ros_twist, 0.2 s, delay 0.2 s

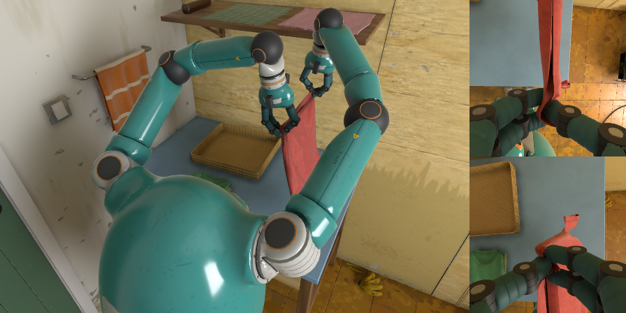R 577 -93 1265, 25 15 -96, 4 -99 -14, 0, tips 0 -5 142, 12 6 144, -12 6 144. L 322 -96 1259, 18 -14 -97, -1 -99 14, 0, tips 0 4 142, 12 -7 144, -12 -6 144. Base. Camera -355 -358 1718, 68 42 -60, 50 -87 -4

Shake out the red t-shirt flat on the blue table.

right_twist: {linear: {x: -0.006, y: -0.107, z: -0.116}, angular: {x: 0.00, y: 0.00, z: 0.00}}
right_gripper: {position: 0.000}
right_thumb: {thumb_x: 0.000, thumb_y: 0.000, thumb_z: 0.000}
right_index: {index_x: 0.000, index_y: 0.000, index_z: 0.000}
right_middle: {middle_x: 0.000, middle_y: 0.000, middle_z: 0.000}
left_twist: {linear: {x: -0.008, y: -0.104, z: -0.117}, angular: {x: 0.00, y: 0.00, z: 0.00}}
left_gripper: {position: 0.000}
left_thumb: {thumb_x: 0.000, thumb_y: 0.000, thumb_z: 0.000}
left_index: {index_x: 0.000, index_y: 0.000, index_z: 0.000}
left_middle: {middle_x: 0.000, middle_y: 0.000, middle_z: 0.000}
cmd_vel: {linear: {x: 0.000, y: 0.000}, angular: {z: 0.00}}
